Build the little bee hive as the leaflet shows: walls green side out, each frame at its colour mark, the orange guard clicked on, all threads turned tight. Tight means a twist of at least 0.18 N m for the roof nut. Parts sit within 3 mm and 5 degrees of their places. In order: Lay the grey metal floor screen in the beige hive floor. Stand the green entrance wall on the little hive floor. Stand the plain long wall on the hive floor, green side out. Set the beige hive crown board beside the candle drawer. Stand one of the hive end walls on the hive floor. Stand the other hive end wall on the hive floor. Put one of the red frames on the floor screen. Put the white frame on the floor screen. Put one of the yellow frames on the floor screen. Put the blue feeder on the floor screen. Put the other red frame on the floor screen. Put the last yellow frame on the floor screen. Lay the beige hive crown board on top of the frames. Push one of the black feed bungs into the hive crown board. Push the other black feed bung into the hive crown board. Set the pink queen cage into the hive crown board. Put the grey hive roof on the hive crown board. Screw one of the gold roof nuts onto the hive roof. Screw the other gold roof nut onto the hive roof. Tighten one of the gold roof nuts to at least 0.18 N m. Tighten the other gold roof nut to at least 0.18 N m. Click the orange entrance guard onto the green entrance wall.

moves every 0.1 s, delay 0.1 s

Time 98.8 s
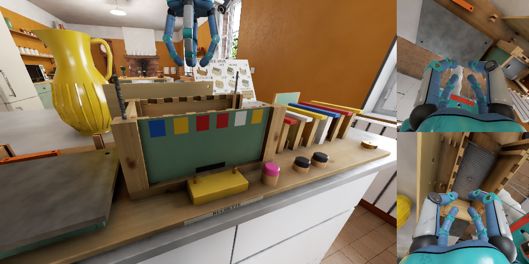C524 R499496330499600499497498400031t500478623i522500623m500522623r478500623e567436310 L435486293499600501492499600030t500522623i522500623m500478623r478500623e382442245 E483524

R551496532501479500500
R551496532501479499500e533505496
R550497532501480499500e529505495
R550496532500480500500e526507496
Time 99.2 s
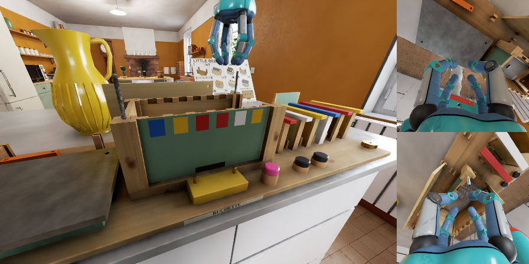C524 R521494345499600499527499404031t500478623i522500623m500522623r478500623e583439310 L435486293499600501492499600030t500522623i522500623m500478623r478500623e381442245 E483524

R550496532500479500500
R550497532501479499500
R550497532501479499500
R549496532501479500500
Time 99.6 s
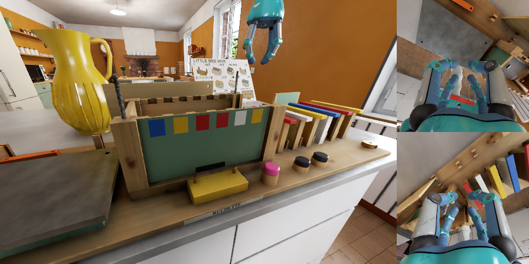C524 R542494359500600499555499416031t500478623i522500623m500522623r478500623e593442308 L435486293499600501492499600030t500522623i522500623m500478623r478500623e382442245 E483524

R550496532501479499500
R550497532501480499500
R549497532500480499500
R546501529500480500500
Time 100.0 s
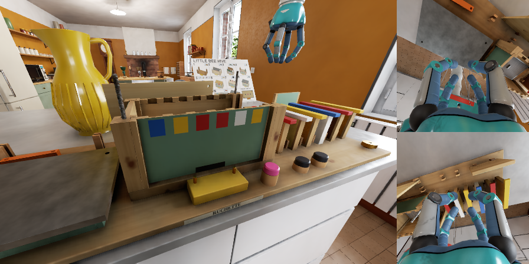C523 R564493374500600499577499437031t500478623i522500623m500522623r478500623e596446309 L435486293499600501492499600030t500522623i522500623m500478623r478500623e382442245 E483524

R541505527501482500500
R532517520501487499500
R521529512501492499500
R511536506501496500500
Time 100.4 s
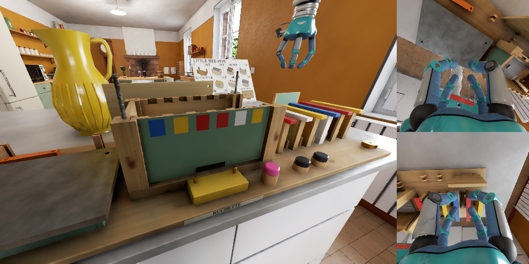C524 R579498384501600499590499456031t500478623i522500623m500522623r478500623e589452313 L435486293499600501492499600030t500522623i522500623m500478623r478500623e382442245 E483524

R504537502
R501526500
R500514499
R500505499
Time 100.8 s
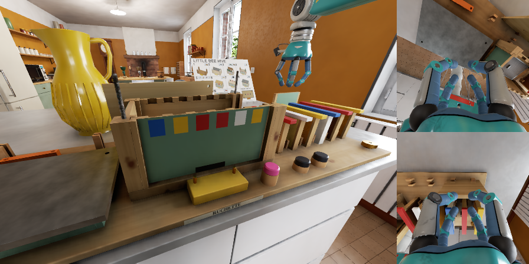C524 R581512386500600500591499458031t500478623i522500623m500522623r478500623e591459313 L435486293499600501492499600030t500522623i522500623m500478623r478500623e382442245 E483524

hold
hold
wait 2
R501502499
R501508499
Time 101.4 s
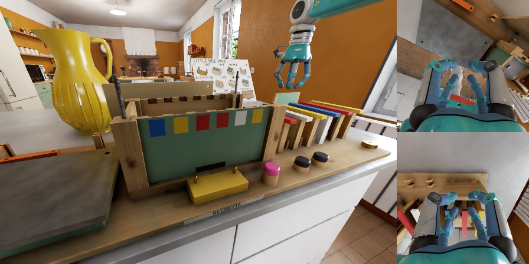C524 R581513385500600500591500458031t500478623i522500623m500522623r478500623e592460313 L435486293499600501492499600030t500522623i522500623m500478623r478500623e382442245 E483524

R501516499
R501521499
R501518498
R500511498
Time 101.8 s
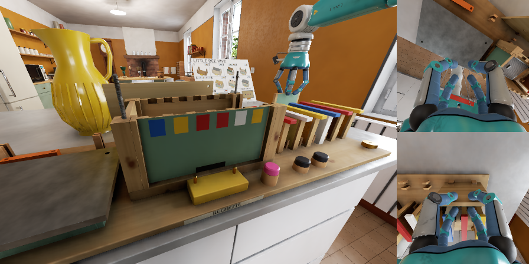C524 R582520385501600500591499458031t500478623i522500623m500522623r478500623e593463314 L435486293499600501492499600030t500522623i522500623m500478623r478500623e382442245 E483524

R501504499
hold
hold
hold
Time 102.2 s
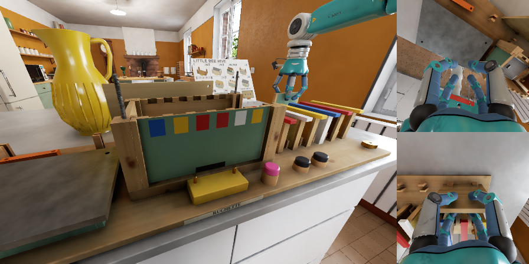C524 R582524385500600500591500458031t500478623i522500623m500522623r478500623e593465314 L435486293499600501492499600030t500522623i522500623m500478623r478500623e382442245 E483524

Rt500506499i494500499m500496500r504500500
hold
Rt500505500i494500500m500496500r505500500
Rt500504500i495500500m500496500r505500500
Rt500504500i496500500m500496500r505500500
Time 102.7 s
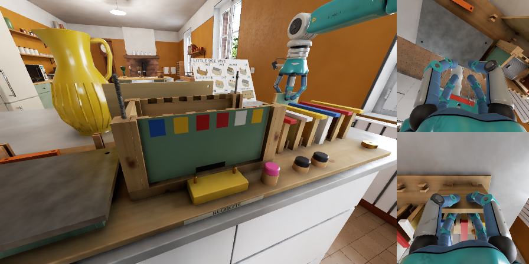C524 R582524385500600500591500458022t500484623i517500623m500519623r482500623e593465314 L435486293499600501492499600030t500522623i522500623m500478623r478500623e382442245 E483524

Rt500505500i495500500m500496500r505500500
Rt500499500i495500500m500495500r500500499
Rt500504498i493500497m500493497r508500497
R500499499t500515491i479500486m500479487r522500486
Rt500524484i469500474m500469476r533500475
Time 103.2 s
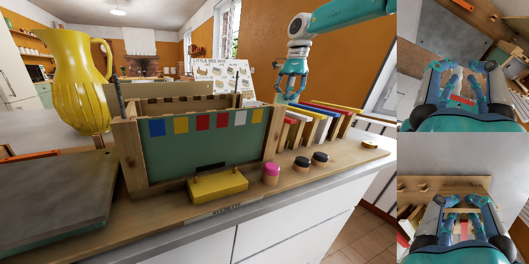C524 R582523385500600500591500458016t500486623i513500623m500515623r485500623e593465314 L435486293499600501492499600030t500522623i522500623m500478623r478500623e382442245 E483524

R500492499t500525482i467500471m500467473r535500472
R500481499r534500472
R500466499t500523483
R499452498500499500500
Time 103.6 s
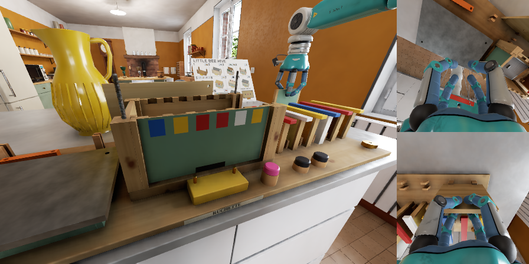C524 R582519385501600500591499458012t500489622i511500622m500514622r487500622e593463313 L435486293499600501492499600030t500522623i522500623m500478623r478500623e382442245 E483524

R494452493500495500500
R487466485500489499500
R479475477500482499500e519480488
R470473468500475500500e521478486
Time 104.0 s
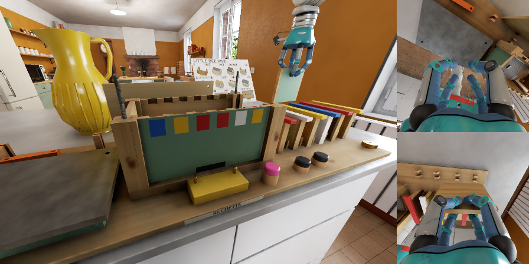C524 R578502381502600500595499468011t500489621i511500622m500514622r487500622e594454312 L435486293499600501492499600030t500522623i522500623m500478623r478500623e382442245 E483524

R464470461500470500500e518479487
R462468459499467500500e512482488
R462469459499467500500e506484491
R462469460499468500500e502485493
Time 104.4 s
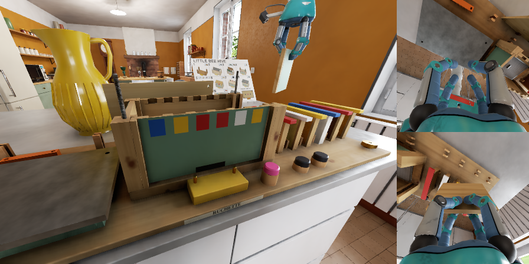C523 R562489365502600500599499514011t500489621i511500622m500514622r487500622e602445306 L435486293499600501492499600030t500522623i522500623m500478623r478500623e382442245 E483524

R462469460499467500500e498486495
R462469460499467500500e493486497
R462469460499468500500
R462469460499468500500
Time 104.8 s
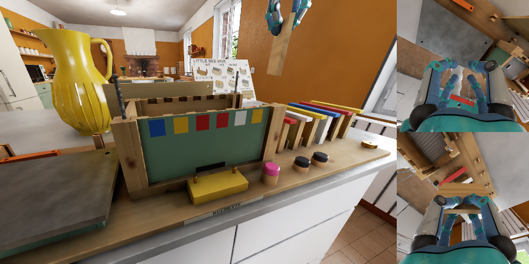C523 R546477348502600500581499559011t500489621i511500622m500514622r487500622e601439304 L435486293499600501492499600030t500522623i522500623m500478623r478500623e382442245 E483524

R465475463499470501500
R470486468500474501500
R479503476500481500500t500522484m499467473
R488522486499489500500
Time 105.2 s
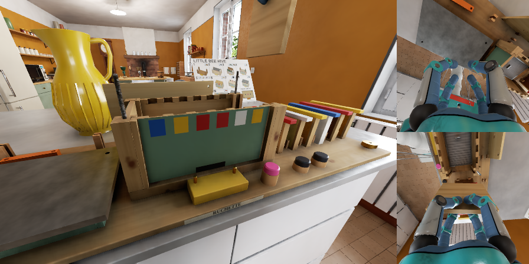C523 R532469333501600500549500587011t500489621i511500622m500514622r487500622e595434304 L435486293499600501492499600030t500522623i522500623m500478623r478500623e382442245 E483524

R495535494499495500500
R500539499e507513503
R501531500
R501518499
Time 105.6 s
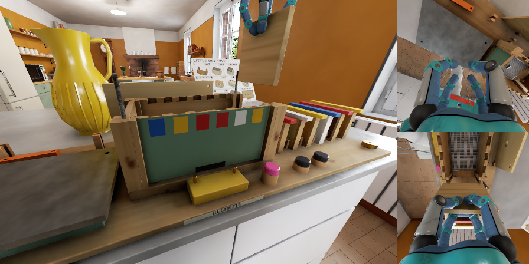C524 R530484331502600499543500590011t500489621i511500622m500514622r487500622e596439306 L435486293499600501492499600030t500522623i522500623m500478623r478500623e382442245 E483524

R500508499
hold
hold
hold
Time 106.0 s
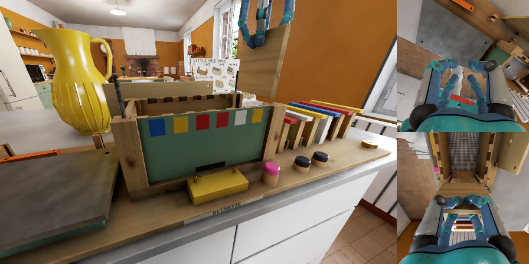C524 R530487331501600499543500590011t500489621i511500622m500514622r487500622e597441306 L435486293499600501492499600030t500522623i522500623m500478623r478500623e382442245 E483524

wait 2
R500500499502499500500
R500502499504499499500
R500503499504499499500
R500503498503499500500
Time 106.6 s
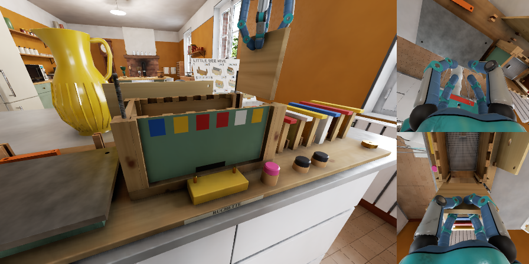C524 R530488331502600502542497591011t500489621i511500622m500514622r487500622e597441306 L435486293499600501492499600030t500522623i522500623m500478623r478500623e382442245 E483524

R501502497t500521485m499467472
R501501497501500501500
R501501497
R501501498499500499500
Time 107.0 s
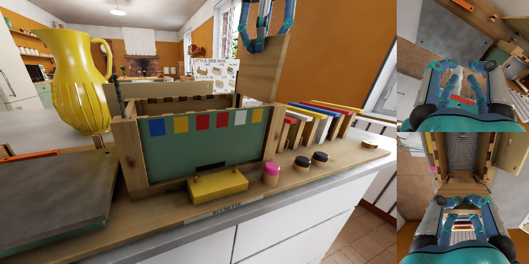C524 R530490331501600505542495591011t500489621i511500622m500514622r487500622e598441306 L435486293499600501492499600030t500522623i522500623m500478623r478500623e382442245 E483524

R500501501498500499500
R499502502497500499500
hold
hold
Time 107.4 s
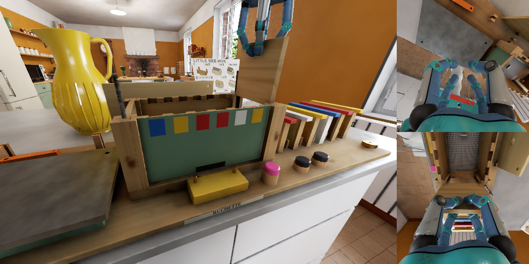C524 R530491331503600502542497591011t500489622i511500622m500514622r487500622e597442307 L435486293499600501492499600030t500522623i522500623m500478623r478500623e382442245 E483524

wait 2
Rm499467472
Rm499467472
Rm499467472
Rm499467472
R500499499m499467471
R500501499m499467471
R500505499m499467471
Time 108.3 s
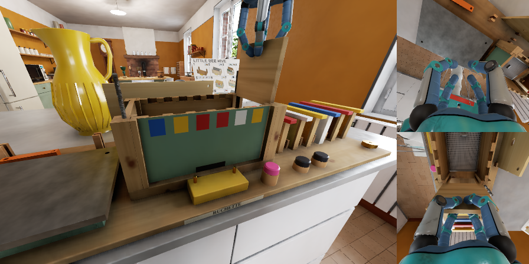C524 R530491331503600502542497591011t500489621i511500622m500514622r487500622e597442307 L435486293499600501492499600030t500522623i522500623m500478623r478500623e382442245 E483524

R500514499m499467471
R500524499i467501471m499467471
R500531500499500500500m499467471
R500535500m498467471
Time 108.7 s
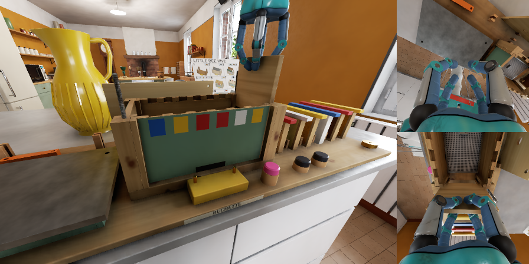C524 R529499331503600501541498591011t500489622i511500622m500514622r487500622e597445308 L435486293499600501492499600030t500522623i522500623m500478623r478500623e382442245 E483524

R500535499m498467472r534501473
R500531499500499500500i467501471m498467472
R500523499i467501471m498467472e498508503
R500515499499500500500i467501471m498466472r534501473
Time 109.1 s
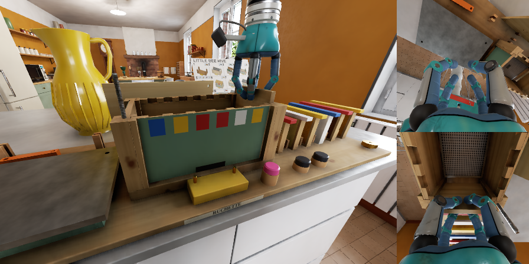C524 R529514331503600500541499591011t500489622i511500622m500514622r487500622e597452310 L435486293499600501492499600030t500522623i522500623m500478623r478500623e382442245 E483524

R500509499i467501471m498467472
R500506499t499521486i467501471m498467472
R500503499i467501471m498467472r533501473
Ri467501471m498467472r534501473
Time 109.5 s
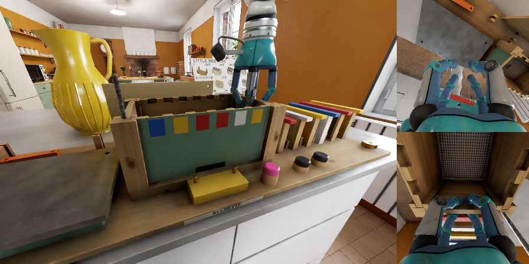C524 R529519331503600499541499591011t500489622i511500622m500514622r487500622e597454311 L435486293499600501492499600030t500522623i522500623m500478623r478500623e382442245 E483524

Ri467501471m498466472r533501473
Ri467501471m498466472r533501473
Rt500516490i473501480m498473480r527501481
Rt500506497i490500495m499490495r510500495
Rt500499500i501500500m500501500r499500500
Rt500498500i502500500m500502500r498500500
Rt500497500i503500500m500503500r497500500
Rt500496500i504500500m500504500r496500500
Rt500493500i508500500m500506500r494500500
Rt500493500i508500500m500507500r494500500
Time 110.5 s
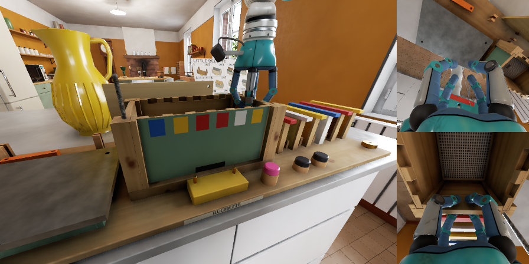C524 R529519331503600499541499591019t500485622i515500622m500517622r483500623e597454311 L435486293499600501492499600030t500522623i522500623m500478623r478500623e382442245 E483524

Rt500495501i505500501m500503501r496500501
Rt500498501
R501496500
R501482499m500499500
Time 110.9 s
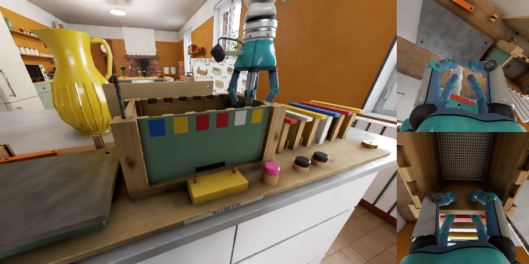C524 R529519331503600499541499591031t500478623i521500623m500523623r478500623e597454311 L435486293499600501492499600030t500522623i522500623m500478623r478500623e382442245 E483524

R501467498501502500500r501500500
R503466492501514500500
R506473487501525500500
R508482489500527501500
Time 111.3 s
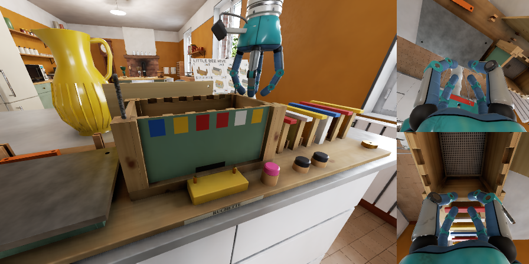C523 R530509330503600500549498587030t500478623i521500623m500522623r478500624e598449309 L435486293499600501492499600030t500522623i522500623m500478623r478500623e382442245 E483524

R508490495500525501500
R510496503500527500500e506494495
R512498509501532500500
R514498513501537501500
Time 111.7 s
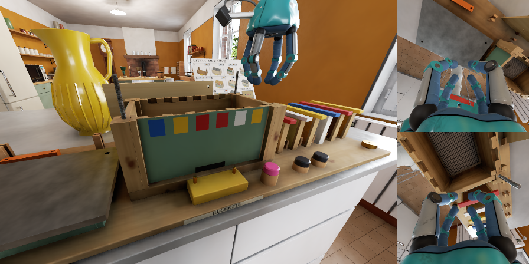C524 R534504328503600499579498561030t500478623i521500623m500522623r479500623e602446306 L435486293499600501492499600030t500522623i522500623m500478623r478500623e382442245 E483524

R516499515501541501500
R517499516500542501500
R517501516500542501500
R515513513501538501500
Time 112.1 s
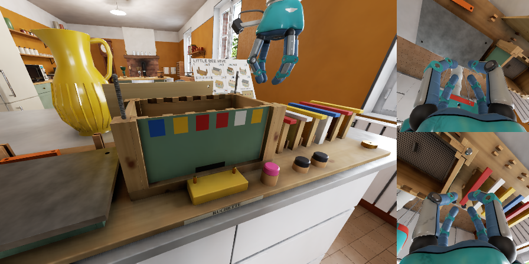C524 R540504335501600499600499506030t500478623i521500623m500522623r479500623e605446304 L435486293499600501492499600030t500522623i522500623m500478623r478500623e382442245 E483524

R512525511501531500500e504507500
R508528507500521500500e502507501
R504523504500511500500
R502512501
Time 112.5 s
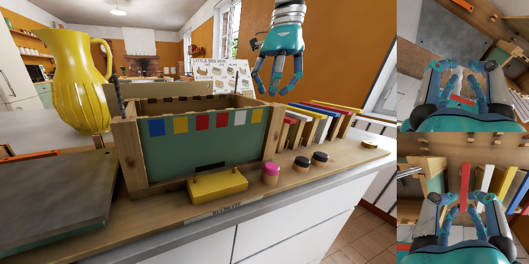C524 R545513340501600499592499461030t500478623i521500623m500522623r479500623e607448304 L435486293499600501492499600030t500522623i522500623m500478623r478500623e382442245 E483524

R501503499500501500500
hold
hold
hold
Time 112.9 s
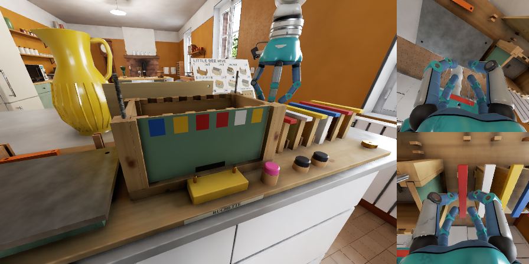C523 R546516341501600499590499457030t500478623i521500623m500522623r479500623e607450304 L435486293499600501492499600030t500522623i522500623m500478623r478500623e382442245 E483524

R500502499t500494500i506500500m500506500r494500500
R500506499501500501500
R500513500
R500518500
R500516499
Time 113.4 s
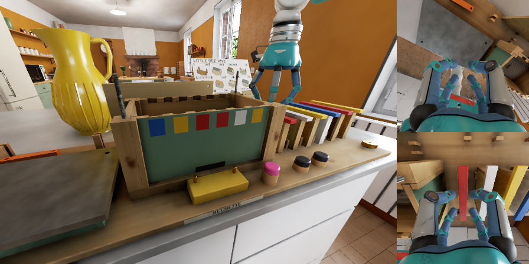C523 R546520341500600500590500457041t500473623i526500623m500527623r474500624e607451305 L435486293499600501492499600030t500522623i522500623m500478623r478500623e382442245 E483524

R500510499
hold
R500500499
hold
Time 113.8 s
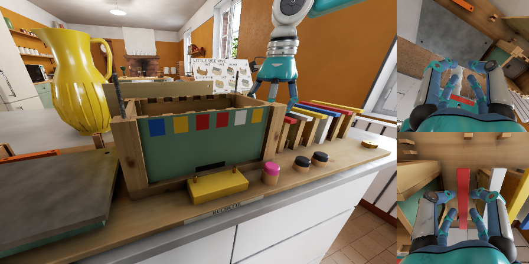C524 R546525341500600500590500457042t500472623i527500623m500528623r473500624e607453306 L435486293499600501492499600030t500522623i522500623m500478623r478500623e382442245 E483524

hold
Rt500504500i495500500m500495500r505500500
Rt500505500r506500500
Rt500505500i494500500m500495500
Rt500505500i494500500m500494500r506500500
Rt500505500i494500500m500494500r506500500
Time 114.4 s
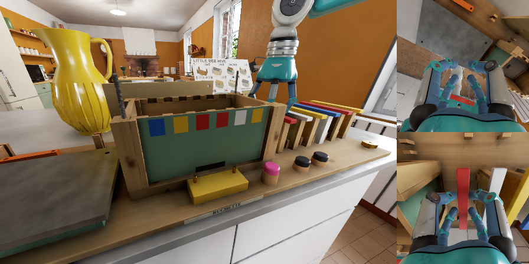C524 R546525341500600500590500457034t500477623i523500623m500524623r477500624e607453306 L435486293499600501492499600030t500522623i522500623m500478623r478500623e382442245 E483524

Rt500505500i494500500m500494500r506500500
Rt500504498i493500497m500493497r507500497
Rt500513493i480500489m500480489r520500489
Rt500521487i469500479m500470480r531500479
Rt500523486i467500477m500468477r533500476
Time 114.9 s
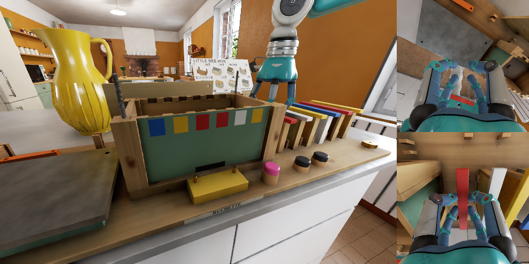C524 R546525341500600500590500457024t500481622i518500623m500519623r482500623e607453306 L435486293499600501492499600030t500522623i522500623m500478623r478500623e382442245 E483524

R500497499i469500478m500469479r532500477
R500492499t500521487
R500483499r531500478
R500466499
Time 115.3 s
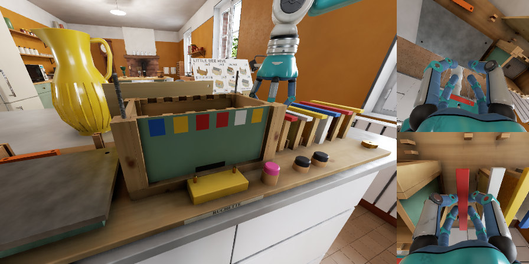C524 R546523341500600500590500457022t500482622i517500622m500518622r483500622e607453305 L435486293499600501492499600030t500522623i522500623m500478623r478500623e382442245 E483524

R500450498
R498440495
R494439491e496475493
R483443482e490474495
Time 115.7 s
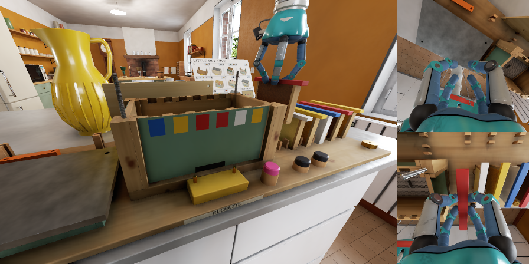C524 R545502340500600500590500457022t500482622i517500622m500518622r483500622e608446303 L435486293499600501492499600030t500522623i522500623m500478623r478500623e382442245 E483524

R473450472
R468460470
R467471474
R461483481
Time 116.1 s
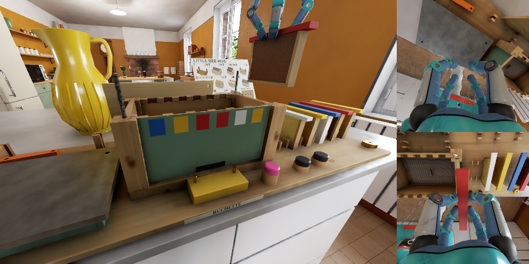C523 R533482329500600500590500457022t500482622i517500622m500518622r483500622e602436302 L435486293499600501492499600030t500522623i522500623m500478623r478500623e382442245 E483524

R454493488
R446498490
R442500490e448493510
R447504490
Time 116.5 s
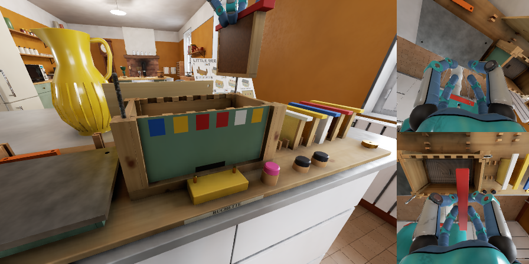C524 R512480324501600500590500457022t500482622i517500622m500518622r483500622e585433306 L435486293499600501492499600030t500522623i522500623m500478623r478500623e382442245 E483524

R456511492
R473524495
R487535498
R496541499
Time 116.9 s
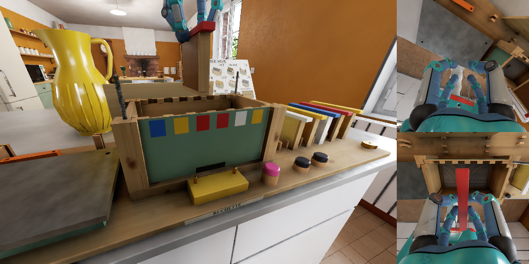C523 R496489321501600500590499457022t500482622i517500622m500518622r483500622e568434309 L435487293499600501492499600030t500522623i522500623m500478623r478500623e382442245 E483524

R500542499 L501498499
R501539499
R500533500
R500522500
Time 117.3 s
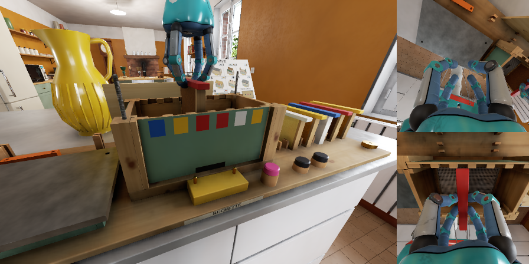C524 R495507321500600500590500457022t500482622i517500622m500518622r483500622e567442312 L435486293499600501492499600030t500522623i522500623m500478623r478500623e382442245 E483524

R501510499
hold
hold
R500498499
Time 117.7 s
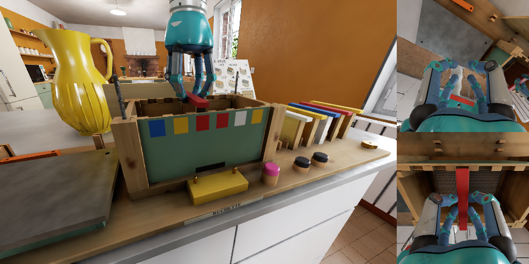C524 R495512321500600500590500457022t500482622i517500622m500518622r483500622e567445314 L435486293499600501492499600030t500522623i522500623m500478623r478500623e382442245 E483524

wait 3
R500499499501501500500
hold
R499500500502501501500
R499500500502501501500
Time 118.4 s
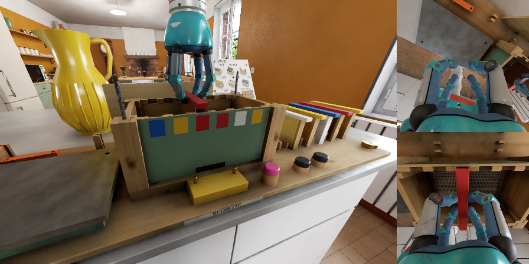C524 R495512321500600501590501456022t500482622i517500622m500518622r483500622e567445314 L435486293499600501492499600030t500522623i522500623m500478623r478500623e382442245 E483524

hold
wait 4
R500499499
R500501499
R501504499500501500500
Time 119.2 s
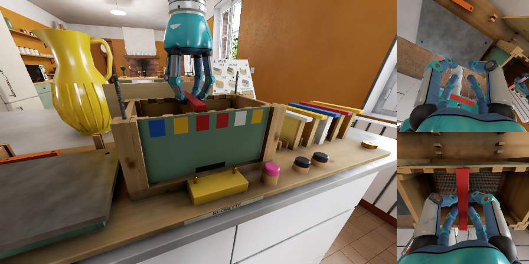C524 R495512321499600503590502456022t500482622i517500622m500518622r483500622e567445314 L435486293499600501492499600030t500522623i522500623m500478623r478500623e382442245 E483524

R501505499
R500504499
R500502499
hold
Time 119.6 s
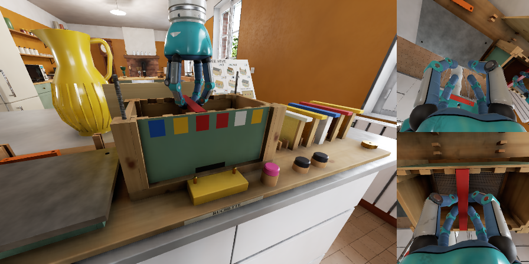C524 R495515321499600503589502455022t500482622i517500622m500518622r483500622e566447314 L435486293499600501492499600030t500522623i522500623m500478623r478500623e382442245 E483524

R501499499501500501500
hold
R500498499500500500500
R500498499
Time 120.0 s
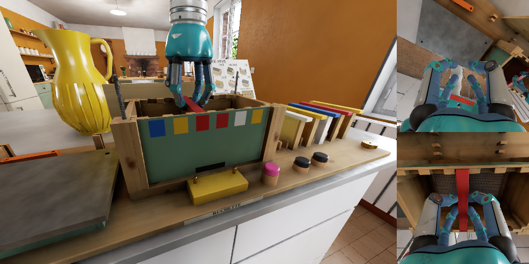C524 R495515321499600503589503455022t500482622i517500622m500518622r483500622e567447314 L435486293499600501492499600030t500522623i522500623m500478623r478500623e382442245 E483524

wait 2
Rt500511495i483500491m500483492r518500491
R500499499t500501500i499500500m500499500r501500500
Rt500499500i501500500m500501500r499500500
Rt500498500i502500500m500502500r498500500
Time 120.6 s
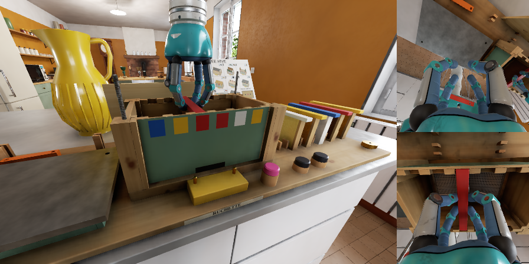C524 R495515321499600503589502455025t500481623i519500623m500519623r481500623e567447314 L435486293499600501492499600030t500522623i522500623m500478623r478500623e382442245 E483524

Rt500497499i503500499m500503499r497500499
hold
Rt500498499
hold
R501493499t500500501i502500500r498500500e500494498
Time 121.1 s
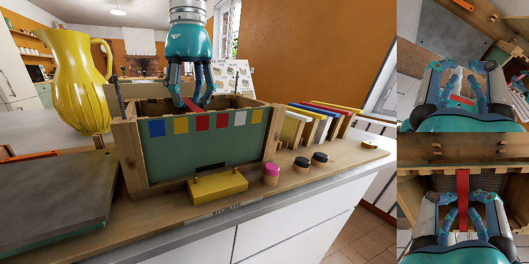C524 R495515321499600503589502455032t500477622i522500622m500523622r478500622e567447314 L435486293499600501492499600030t500522623i522500623m500478623r478500623e382442245 E483524

R501485499t500499501i502500501m500502501
R504481499i502500501r498500501
R510485500t500498501r498500501
R523491502i501500500
